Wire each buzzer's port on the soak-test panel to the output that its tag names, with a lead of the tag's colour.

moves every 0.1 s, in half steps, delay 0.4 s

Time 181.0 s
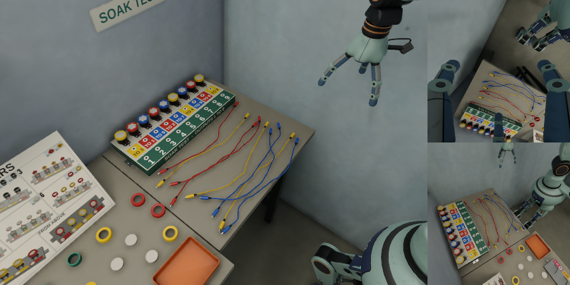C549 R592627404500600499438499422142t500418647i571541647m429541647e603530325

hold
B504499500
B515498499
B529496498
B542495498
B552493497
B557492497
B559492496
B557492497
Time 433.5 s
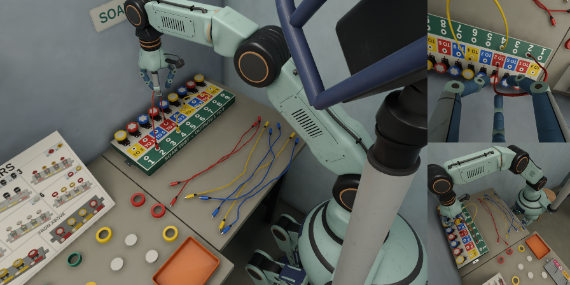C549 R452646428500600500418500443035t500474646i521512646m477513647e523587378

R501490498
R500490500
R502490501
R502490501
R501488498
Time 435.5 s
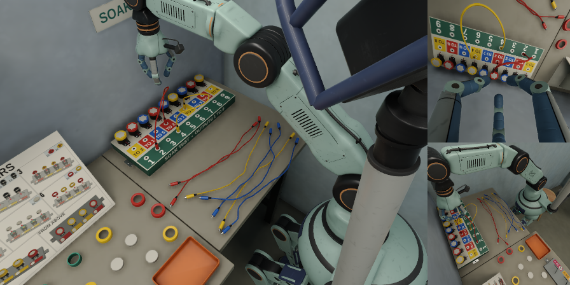C549 R453634427500600500418500443035t500474646i521512646m477513647e523587378

hold
hold
hold
R501494498
R503488497500502500500
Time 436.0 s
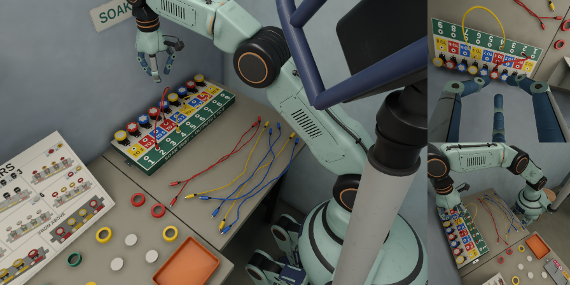C549 R453632427500600500418500443035t500474646i521512646m477513647e523587378

R507476492500510500500
R513470481500520500500
R517476457500528500500
R523486434500534500500
R527500416498534499500
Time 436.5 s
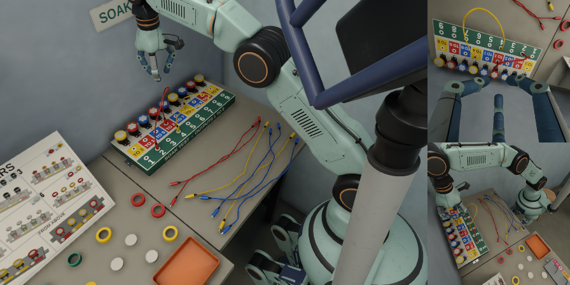C549 R453630426500600500417500444035t500474646i521512646m477513647e523587378

R528512406497534501500
R527516402497536501500
R527516403497536501500
R527518403498536499500
R528522406498536499500
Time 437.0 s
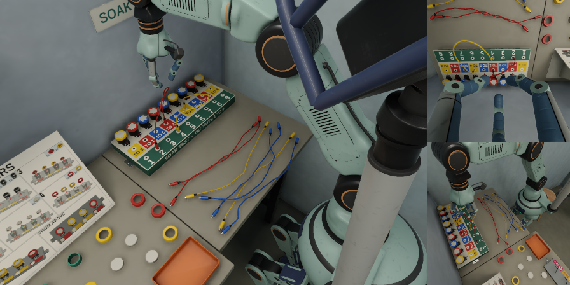C549 R459626410500600500405500470035t500474646i521512646m477513647e532573368

R526534407497536501500
R523546415497536501500
R519562426497536501500
R515574444498536499500
R510588463498536499500
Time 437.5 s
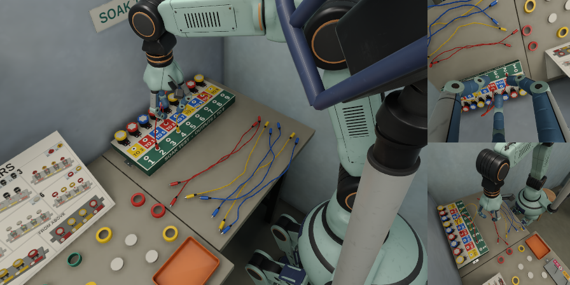C549 R466632384499600500400499504035t500474646i521512646m477513647e547560354

R505598479497536501500
R501602492497536501500
R497602501497536501500
R489590509499534502500
R482578515499534502500
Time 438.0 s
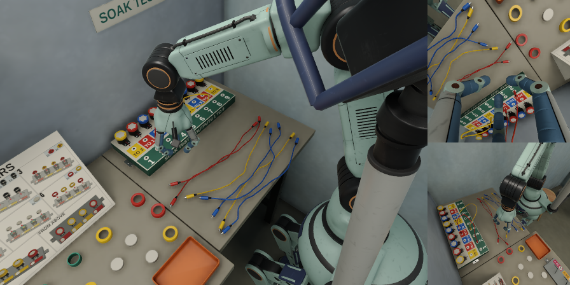C549 R471652368499600500407499537035t500474646i521512646m477513647e552557350

R476558521499530502500
R473538524499524502500
R476520521500514500500
R483510513500504500500
R492504506
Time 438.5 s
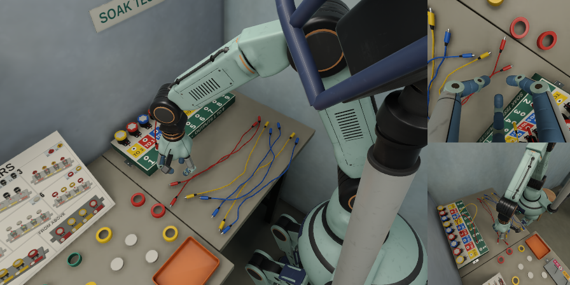C549 R468676369498600500424499565035t500474646i521512646m477513647e541563353

hold
hold
hold
hold
R499508497
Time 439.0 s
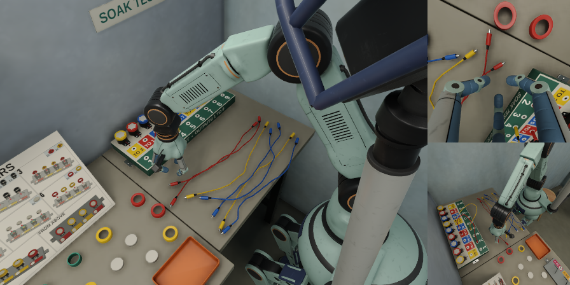C549 R464681373498600499430499572035t500474646i521512646m477513647e534567356

R499518491
R498532487500498500500
R499540485
R498542487500498500500
R499538489
R499526496
R500516500
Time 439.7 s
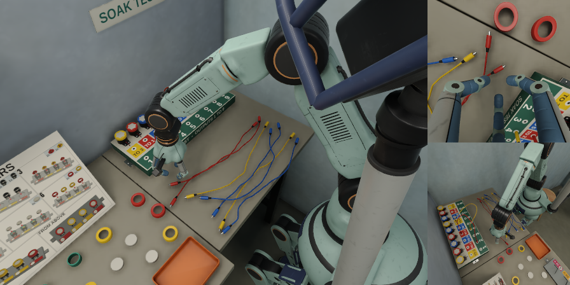C549 R463685372498600500430499571035t500474646i521512646m477513647e533569356

hold
hold
hold
R500500500t500501500i500501500m501500500
hold
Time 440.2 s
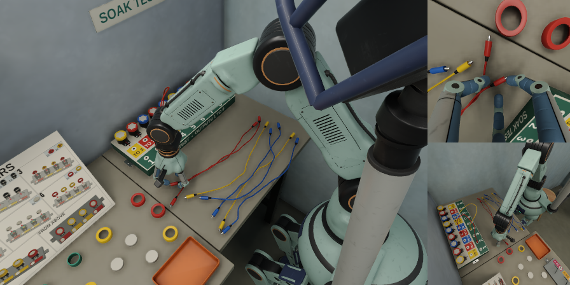C549 R463693369498600500429499571035t500474646i521512646m477513647e528572356

hold
hold
Rt500501500m501499500
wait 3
Rt500501500
Rm501500500
hold
hold
R500508500t500512501m508495501
R500516500
R500512500t500510500m509495500
Rt500505500m506496499
Rt500501500i500499501m508495498
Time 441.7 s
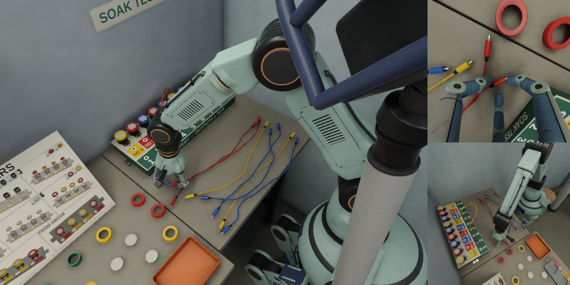C549 R463693369498600500429499571032t500477646i521513646m479512647e528572356

Rt500502499i500498501m509494497
Rm511493496
Rt500503497i499498500m511493495
Ri498498500m510494494
Rt500505497i497499499m508495494
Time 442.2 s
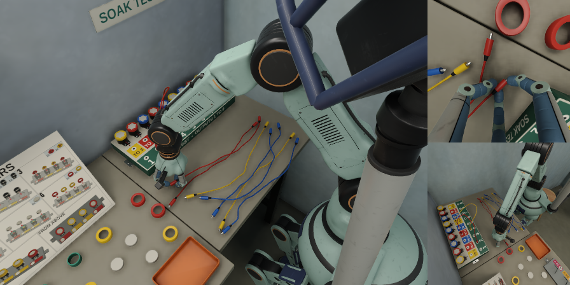C549 R463695369498600500429499571018t500488647i522513647m489507647e527573357

Rt500507497m506496495
hold
hold
R502502501498500506500
R502502501495500513500
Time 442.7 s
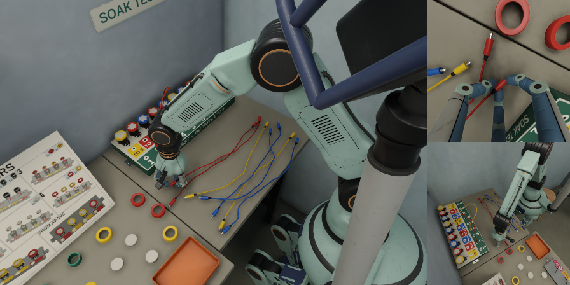C549 R463695370497600500429498571016t500487646i522512647m491505646e527573357

R504500499494498523500
R504498499491498531500
R504496499491500533500t500499501i499500499m498499501
R504496501490500535500t500499502m498498502
R505498504491500531500m497497502
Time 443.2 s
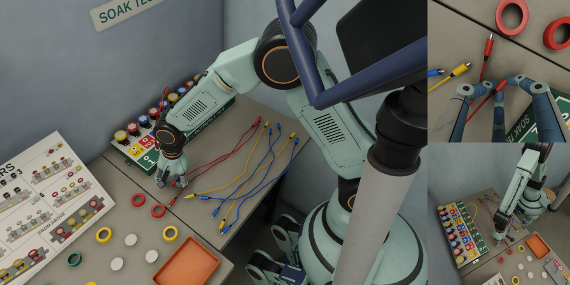C549 R463695369490600497429495571016t500488646i522512647m491506646e529572357

R505500504493500527500t500501501i499500499
R504500501493500525500t500502500m501497499
R504502499492500525500t500503498m503497497
R503502499491498526500t500502498i501499501m503500498
R502500501492498529500t500502496m504500496
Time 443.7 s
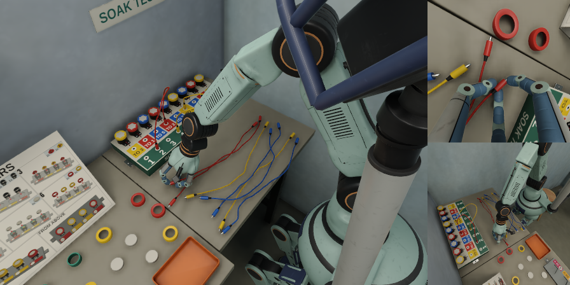C549 R464694369462592490433480572018t500487648i521513646m488506648e537567359

R501500503492500535500i501499502m505500496
R501500503491500537500t500503496m505499496
R503500503491500537500t500503498i499500500m504497498
R503500503490500535500t500503500m502495500
R503500503493500527500t500502503i498500498m501493501
